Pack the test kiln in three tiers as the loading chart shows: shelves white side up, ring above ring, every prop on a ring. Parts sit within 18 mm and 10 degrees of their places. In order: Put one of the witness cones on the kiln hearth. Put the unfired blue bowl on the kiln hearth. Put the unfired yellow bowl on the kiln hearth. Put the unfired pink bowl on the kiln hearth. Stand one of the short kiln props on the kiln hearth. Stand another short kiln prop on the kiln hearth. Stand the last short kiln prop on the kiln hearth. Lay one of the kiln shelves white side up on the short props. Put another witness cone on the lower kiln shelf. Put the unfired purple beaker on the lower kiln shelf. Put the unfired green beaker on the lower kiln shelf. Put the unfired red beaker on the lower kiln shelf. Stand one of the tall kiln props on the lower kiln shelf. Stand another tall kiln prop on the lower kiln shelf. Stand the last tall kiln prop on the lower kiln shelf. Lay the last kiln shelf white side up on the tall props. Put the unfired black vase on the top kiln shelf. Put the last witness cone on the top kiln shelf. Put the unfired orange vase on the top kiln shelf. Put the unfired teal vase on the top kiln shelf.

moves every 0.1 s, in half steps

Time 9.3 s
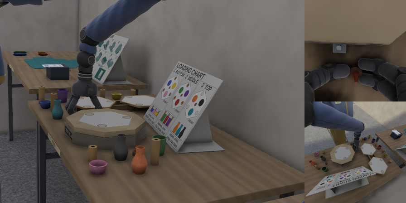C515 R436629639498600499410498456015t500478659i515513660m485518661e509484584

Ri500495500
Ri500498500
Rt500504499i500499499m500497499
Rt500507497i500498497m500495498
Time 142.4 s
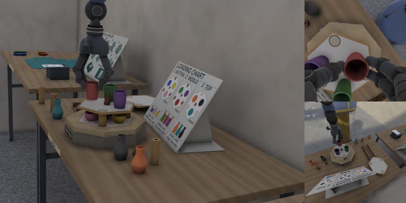C515 R453578591499600501404499528038t500469676i515529677m485531678e475454493

R496522502
hold
hold
hold
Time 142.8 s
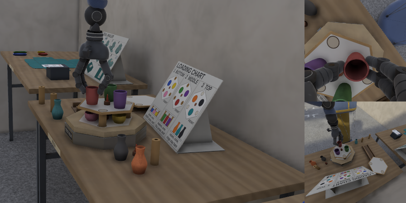C515 R453582590500600500404500529038t500469676i515529677m485531678e475456493

R498498501
hold
hold
R497498504
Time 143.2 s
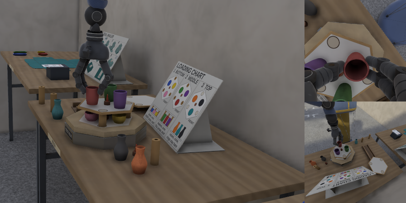C515 R453582590500600500404500529038t500469676i515529677m485531678e475457493

hold
hold
hold
R496498500
R496502500
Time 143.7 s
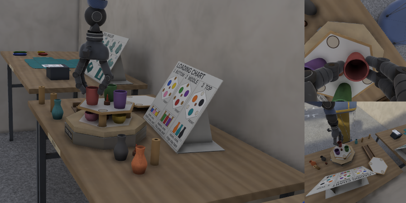C515 R453583591500600500404500529038t500469676i515529677m485531678e475457494

R496506502
R496506502
R496506502
R498506501
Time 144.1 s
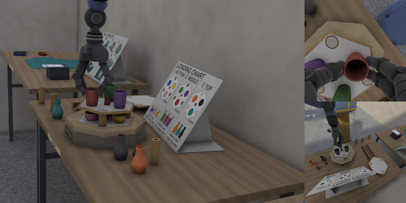C515 R453584591500600500404500529038t500469676i515529677m485531678e476458494

R498496501
hold
hold
hold
hold
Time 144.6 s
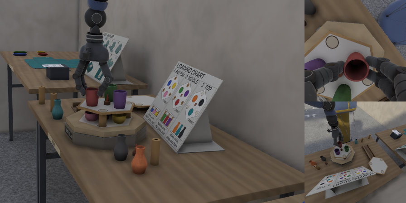C515 R453584591500600500404500529038t500469676i515529677m485531678e476458494

hold
Rt500506499i500496499m500495499
Rt500501500i500499500m500499500
Rt500499500i500501500m500501500
Rt500498500i500503500m500503500
Rt500496500i500504500m500504500
Rt500492500i500508500m500507500
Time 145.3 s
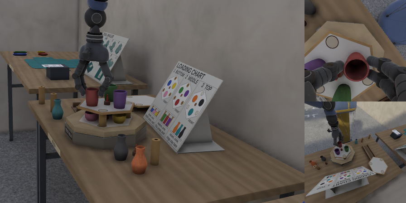C515 R453584591500600500404500529046t500466676i515533678m485535678e475458494

Rt500489500i500511500m500509500
hold
R496496500
hold
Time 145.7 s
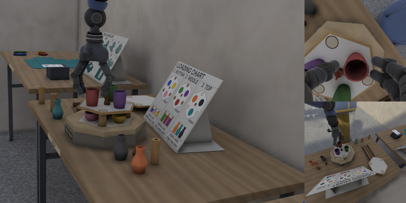C515 R453584591500600500404500529063t500456676i515542678m485542678e475458494

hold
hold
R496470502
R495442503
R487426513
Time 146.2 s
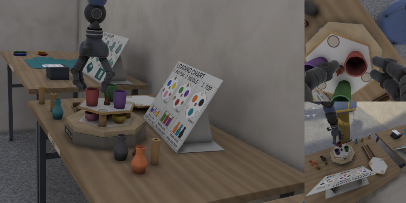C515 R452578591500600500404500529064t500456676i515542678m485543678e475455493

R475432530e501460520
R456448556500500500500e507442559
R441466574e511436597
R432486583e514458612
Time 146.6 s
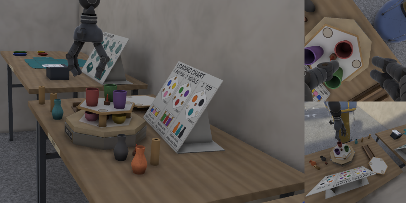C515 R446568598500600501404500529064t500456676i515542678m485543678e476443506

R430502584e515492614
R430512582e514512612
R431516582e508516614
R430522584
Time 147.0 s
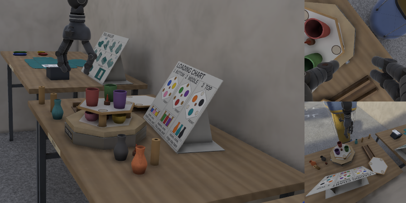C515 R430570618500600500404500529064t500456676i515542678m485543678e479442532

R431524586
R433526585
R435528584e488528614
R437530583e482528612
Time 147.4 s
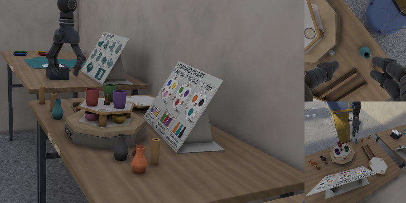C515 R417576636500600500404500529064t500456676i515542678m485543678e477447559

R437532583e480532606
R438536582e477540601
R441542579e474544596
R447548573
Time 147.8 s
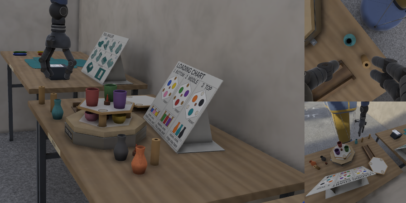C515 R404584653500600500404500529064t500456676i515542678m485543678e472454582

R456556560
R472558539
R485556519
R494534505
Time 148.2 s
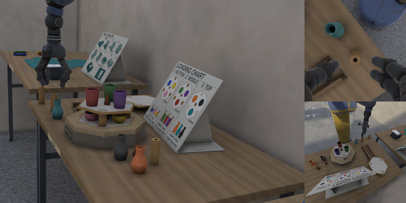C515 R398596662500600500404500529064t500456676i515543678m485543678e468465594

R497512499
hold
hold
R499520503t500504500i500496500m500496500
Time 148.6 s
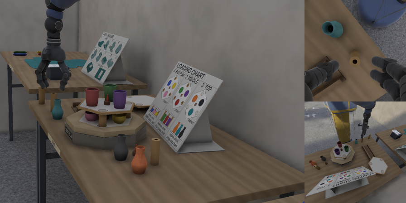C515 R398598662500600501404500529064t500456676i515543678m485543678e468467594

R501540502t500512500i500488500m500488500e499526507
R501550502t500512500m500488500
R501542502t500512500i500489500m500488500
R500532500t500512500i500489500m500488500
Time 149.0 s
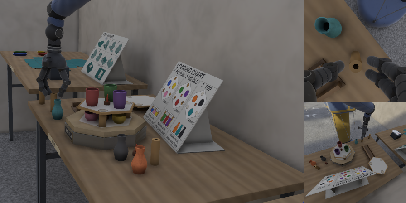C515 R398606663500600500404500529043t500466677i515532678m485532678e467473595

R497520499t500512500i500489500m500488500
R498508501t500507500i500489500m500490500
R496502502t500503499i500498500m500497499
Rt500506498i500497499m500495498
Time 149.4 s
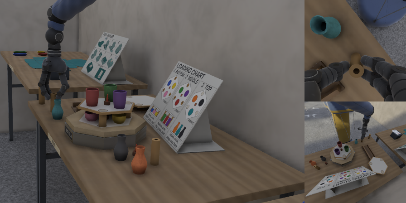C515 R399610663500600500404500529020t500478677i515520678m485521678e467475595

R498500501t500510496i500496498m500493497
R498500501i500495498
Rt500509497i500495498m500491497
Rt500506498i500497499m500493498
hold
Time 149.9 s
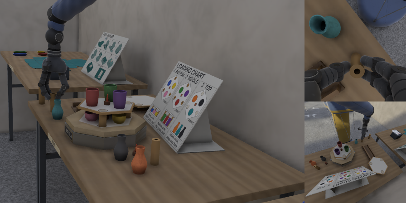C515 R399610663500600501404500529017t500480676i515519677m485521678e467476595

R498494501
R497470499
R503440496
R516416483499504498500
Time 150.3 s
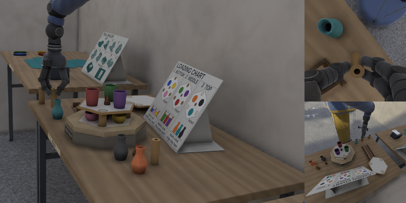C515 R399602662500600501404500529018t500480676i515519677m485521678e468471594

R530408467497506499500t500507498i500496499e520426450
R544410453498508501500t500508498m500492498e526424427
R553418444498510501500t500509497i500495498m500491497
R558426437498512501500i500494498m500490497
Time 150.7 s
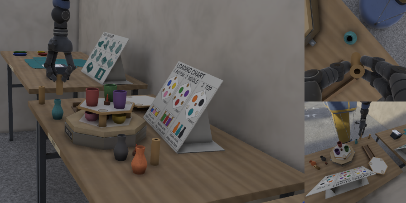C515 R409584651500600500407500536017t500480676i515519677m485521678e473456580

R562430435500512500500t500510496i500493498
R564436432500512500500
R565442429497512499500e515456387
R566448427497512499500e510458385
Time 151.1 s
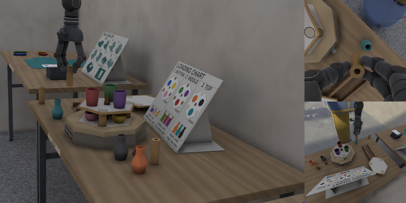C515 R423572637500600501410500544017t500480676i515519677m485521678e478446556

R568454426497512499500e506464383
R570460422498510501500e502474378
R570470420498510501500e500486375
R569486423500508500500e496498381
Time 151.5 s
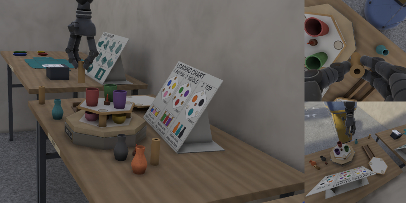C515 R439565620500600500414499551017t500480676i515519677m485521678e478440530

R562504428499506498500
R548528444
R531546464
R514550484
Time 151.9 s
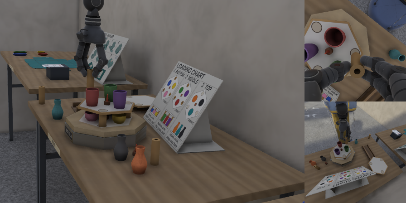C515 R448570610500600500415500552017t500480676i515519677m485521678e478445515

R503542496
R496524500
hold
hold
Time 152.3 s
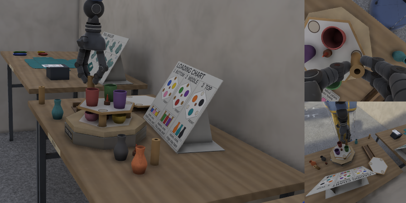C515 R448576609500600500415500552017t500480676i515519677m485521678e479449515

hold
R498498501
R498502501
R498504501
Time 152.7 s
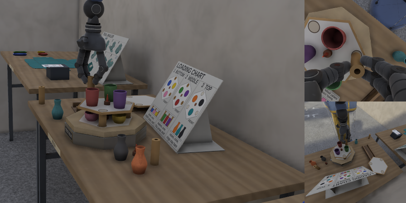C515 R449577609500600500415500552017t500480676i515519677m485521678e479449515

R496506502e501502497
R496506500
R496506500
R498506501
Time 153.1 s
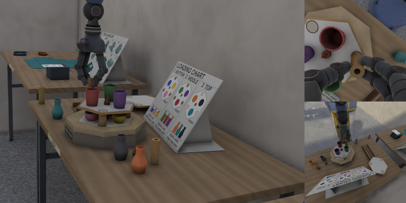C515 R448579609500600500415500552017t500480676i515519677m485521678e479450515

R498508501
R496508502
R496496502
hold
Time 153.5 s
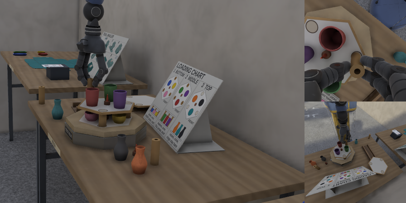C515 R448579609500600500415500552016t500481676i515519677m485520678e479450515

hold
hold
hold
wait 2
Rt500505499i500496499m500494498
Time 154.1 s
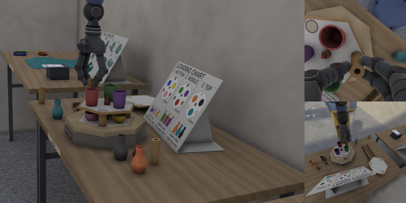C515 R448579609500600500415500552017t500481676i515519677m485520678e479450515

R498496501500502500500t500501500i500499500m500499500
Rt500499500i500501500m500501500
Rt500498499i500503500m500503500
Rt500497500i500504500m500504500
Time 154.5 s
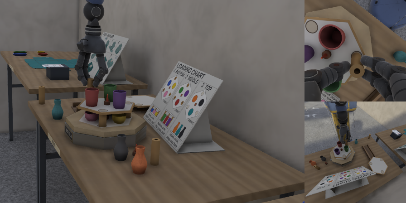C515 R449579609500600500415500553020t500478676i515520677m485522678e479450515

Rt500492500i500508500m500507500
Rt500484501i500516501m500515500
Rt500481501i500518501m500517500
Rt500486500i500514500
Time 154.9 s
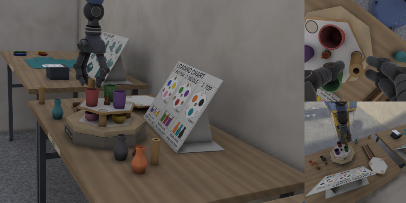C515 R449579609500600500415500553042t500467677i515531678m485532678e479450515

hold
hold
R496470502
R495442503
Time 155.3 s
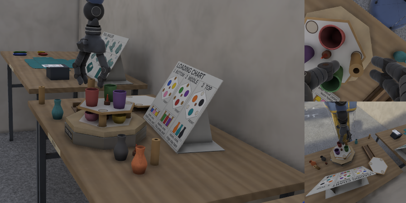C515 R449577609500600500415500553063t500457676i515542678m485542678e479449515

R488426511500498500500
R478430522e492458515
R459446548498494501500e498462550
R442466567498488501500e502474580
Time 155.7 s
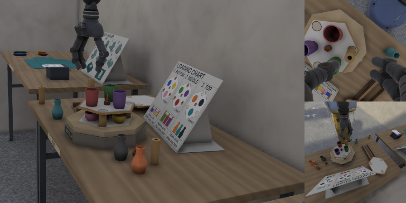C515 R444564614500600500414500551063t500456676i515542678m485542678e477440519

R430486578498484501500e503488599
R425500582500482500500e502500606
R426510580500482500500e500512607
R426516580500480500500e498514606
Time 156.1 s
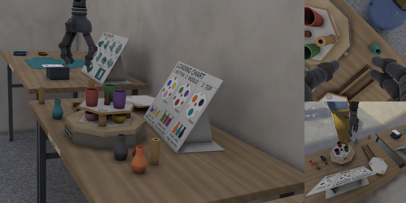C515 R430563630500600499408501540063t500456676i515542678m485542678e477439543

R426520580501478502500e489514611
R427522582503476501500
R427522582502476499500
R429524581500476500500
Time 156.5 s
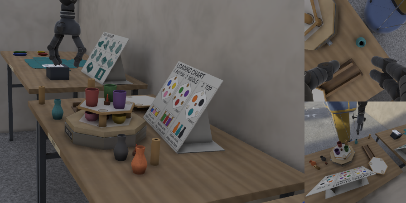C515 R415568647500600499403500524063t500456676i515542678m485542678e474442568

R430524582500476500500
R430526580503476501500e467520599
R428528579503476501500e465522596
R430528580502478499500e461524596
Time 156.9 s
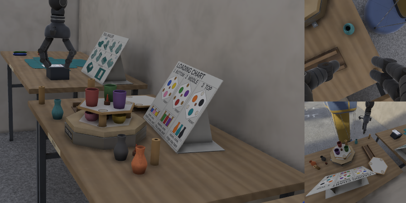C515 R400574664500600499400500507063t500456676i515542678m485542678e467446591

R431530582502480499500
R433532581502480499500
R432536579501482502500
R435540575501484502500
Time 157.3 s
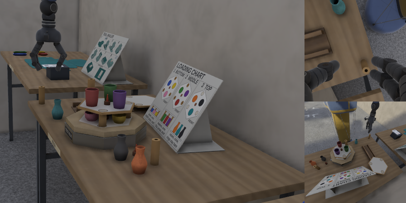C515 R386581681500600499400500492063t500456676i515542678m485542678e456453612

R442550567502488499500e454542573
R452558556502492499500e457540562
R471560535
R486556516
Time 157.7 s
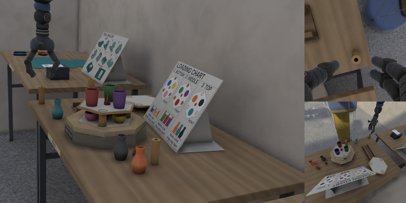C515 R376593693500600499401499486063t500456676i515542678m485542678e447461625

R496534504
hold
hold
hold
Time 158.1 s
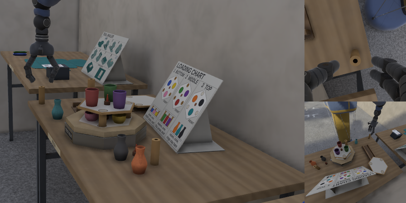C515 R376598693500600499401500486063t500456676i515542678m485542678e446465626

hold
hold
R499500498
R501500497
hold
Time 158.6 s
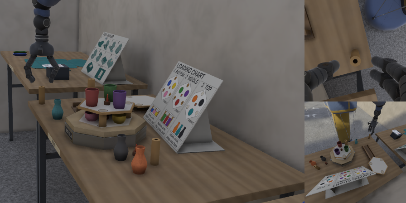C515 R376598693500600499401500486063t500456676i515542678m485542678e446465626

hold
hold
R497518499t500508500i500492500m500491500
R497538499t500512500i500489500m500488500
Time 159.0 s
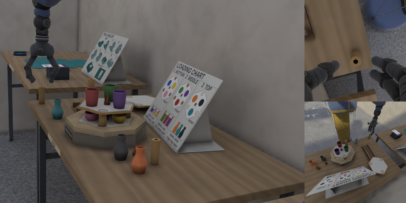C515 R376599693500600500401500486060t500458676i515541678m485540678e446466626

R500548500t500512500i500488500m500488500
R500544500502500499500t500512500i500488500m500487500
R497532499t500512500i500489500m500487500
R495518498t500512500i500489500m500489500
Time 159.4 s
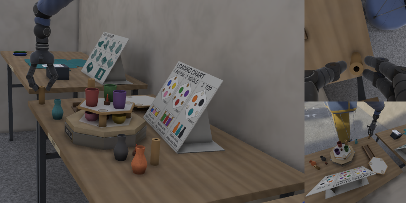C515 R376608693500600500401500486029t500474677i515526678m485524678e446473627

R497508499t500505500i500496500m500494499
Rt500499500i500496500m500499499
R500502500t500503499i500499500m500497499
Rt500508497i500496498m500494498
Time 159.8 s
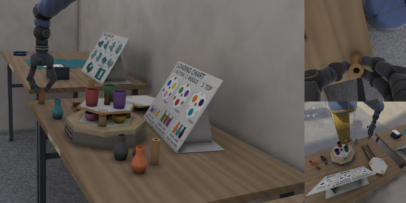C515 R376610693500600500401500486020t500477677i515520678m485520678e446474627

Rt500513496i500493498m500491498
Ri500492497m500490497
R497498499t500511496
Rt500507498i500495499m500493498
hold
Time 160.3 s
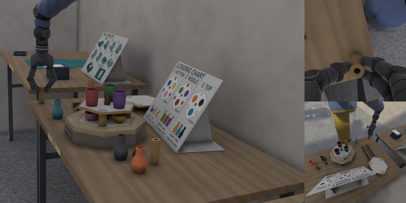C515 R376610693500600500401500486017t500480676i515520678m485519678e446474627

hold
R499470498
R503440492e510450488
R517420471t500508497i500495498e526436467
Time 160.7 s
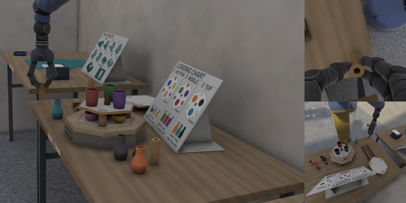C515 R377604692500600500401500486017t500480677i515520678m485519678e447469626

R532416448e540436446
R545422428498500501500t500509496i500494497m500492497
R551430418t500510496i500493497m500491497
R553444413t500511496m500490497
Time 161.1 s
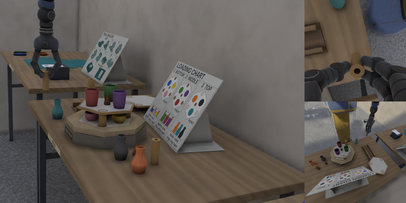C515 R387587677500600501401500486017t500480676i515519677m485519678e456456612

R554446412e549452406
R554448412
R554450412
R556452411
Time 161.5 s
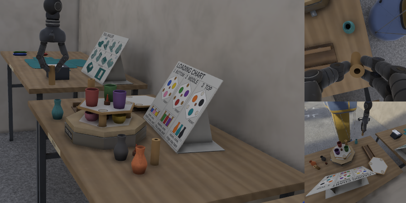C515 R399577658500600501401500486017t500480676i515519677m485519678e467447591

R556456411e537462387
R555458410e533464383
R555460410e527464379
R558460410e522468375
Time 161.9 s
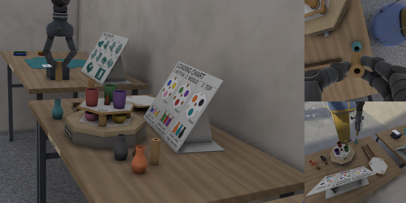C515 R411568639500600501401500486017t500480676i515519677m485519678e474439567

R560460410e516470371
R560464410e513478366
R561466409e505480363
R562466410e500482361
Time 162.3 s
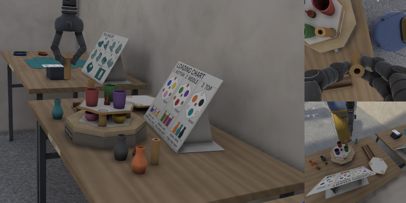C515 R423562622500600500401500486016t500480676i515519677m485519678e476433539

R562468410e493486360
R563472412e487492363
R567476415e482498366
R570480416e477504370
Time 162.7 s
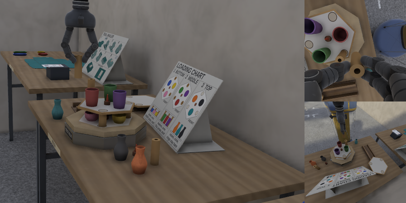C515 R439556601500600500401500486016t500480676i515519677m485519678e473431510

R576488415e474512372
R579500420e474520381
R580514424e475528396
R576532433e480534420
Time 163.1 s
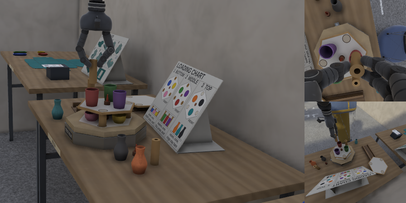C515 R454557586499600500401499486016t500480676i515519677m485519678e468434485

R568550443
R546564461
R525570478
R507562492e508536498
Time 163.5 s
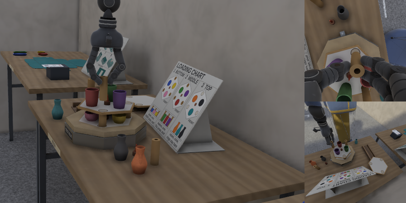C515 R465569577499600500401499486016t500480676i515519677m485519678e467443477

R500548500
R496524502
hold
Rt500509496i500494498m500491497
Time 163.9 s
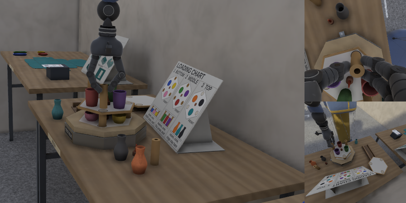C515 R465576576500600499401500486016t500480676i515519677m485519678e468447478

Rt500507498i500496499m500493498
hold
hold
R497496504
